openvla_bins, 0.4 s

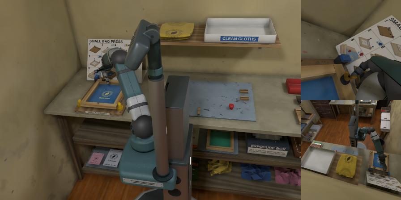R -305 -142 1870, 5 78 62, -38 -56 73, 50, tips 15 5 123, 16 94 123, 6 44 75. Base. Camera 1004, -7 -82 -57

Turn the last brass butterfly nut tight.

131 136 117 128 128 128 125 128 128 128 128 125 129 128 128 128 128 128 128
